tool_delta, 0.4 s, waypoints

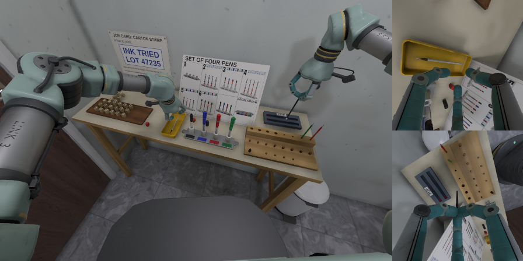R 398 362 488, -1 100 0, -96 0 -29, 0, tips 0 -8 133, 5 4 132, -6 3 132. L -107 507 567, 3 89 45, -55 -36 75, 36, tips 0 26 147, 22 -13 147, -22 -13 147. Base. Camera 595, 0 75 66, 100 0 0

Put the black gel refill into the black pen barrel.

R437623483500500493501t500505497i493495494m505497496 L497482471463487592500t500499500i500500500m500500500 B500500500
